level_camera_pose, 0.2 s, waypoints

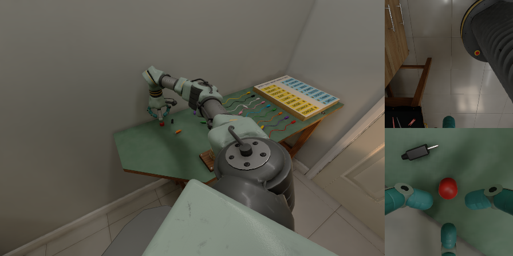R -171 554 650, 0 100 0, -71 0 -70, 38, tips 0 -27 133, 23 14 133, -24 13 132. L -400 266 -129, 0 100 0, 50 0 87, 142, tips 0 82 147, 71 -41 147, -71 -41 147. Base. Head -60 44. Camera 605, 0 70 72, 100 0 0
R457639412500600500429500430038t500500500i500500500m500500500 L400566218500600500550500587142t500500500i500500500m500500500 B500500500 E500500

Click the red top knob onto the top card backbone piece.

R457643413500600500428500430037
